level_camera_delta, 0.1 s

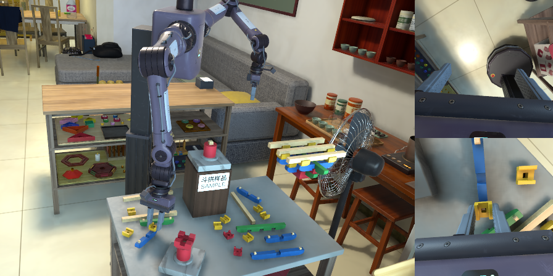R -104 817 1034, -6 99 -16, -93 0 37, 27. L 304 566 1890, 0 100 0, -14 0 -99, 110. Base. Camera 854, 4 41 91, 99 -10 0

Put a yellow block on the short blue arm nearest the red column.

R499499499505500498473 L500498496500500500500 B500500500
